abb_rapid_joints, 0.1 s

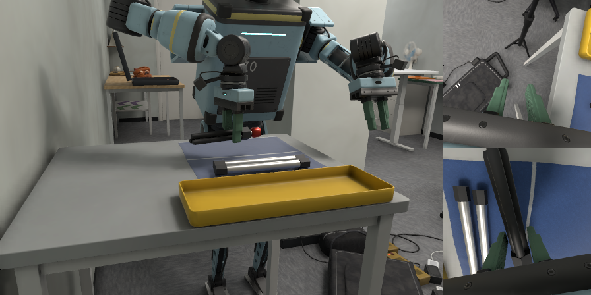R joints 123 45 -113 102 -86 74 -47, 500 -246 64, 0 -1 -100, -98 -20 0, 33. L joints 78 20 -50 94 38 -100 46, 599 120 90, 41 -2 -91, -5 -100 0, 29. Torso joints 446. Base. Camera 1275 -542 275, -91 31 -28, 33 95 1
T_ROB_R: MoveAbsJ [122.8,44.7,-113.3,101.6,-85.9,73.5,-46.9], vmax, fine, tool0;
T_ROB_R: g_MoveTo 33.0;
T_ROB_L: MoveAbsJ [78.4,19.7,-49.5,93.6,38.0,-99.5,46.1], vmax, fine, tool0;
T_ROB_L: g_MoveTo 29.2;
Set_torso [446.4];
Set_base [0.0,0.0,0.0];

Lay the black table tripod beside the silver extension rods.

T_ROB_R: MoveAbsJ [122.1,38.2,-113.2,97.1,-84.7,72.3,-35.6], vmax, fine, tool0;
T_ROB_R: g_MoveTo 0.0;
T_ROB_L: MoveAbsJ [78.4,19.7,-49.5,93.7,38.0,-99.5,46.1], vmax, fine, tool0;
Set_base [-0.1,-0.2,0.0];
